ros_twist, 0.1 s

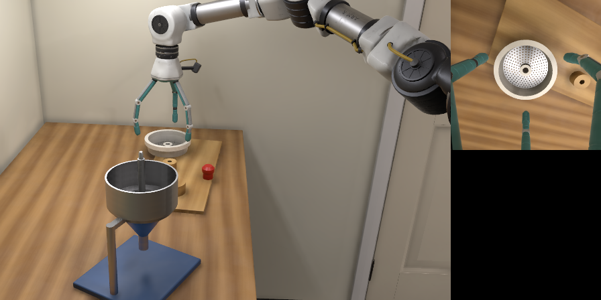R 241 -857 72, 0 0 -100, 70 72 1, 146, tips 0 -79 200, 69 40 200, -69 40 199. Base. Camera 849 322 617, -51 -75 -41, -84 55 5

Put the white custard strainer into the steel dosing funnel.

twist: {linear: {x: 0.000, y: 0.000, z: 0.000}, angular: {x: 0.00, y: 0.00, z: 0.00}}
gripper: {position: 0.146}
thumb: {thumb_x: 0.000, thumb_y: 0.000, thumb_z: 0.000}
index: {index_x: 0.000, index_y: 0.000, index_z: 0.000}
middle: {middle_x: 0.000, middle_y: 0.000, middle_z: 0.000}
cmd_vel: {linear: {x: 0.000, y: 0.000}, angular: {z: 0.00}}
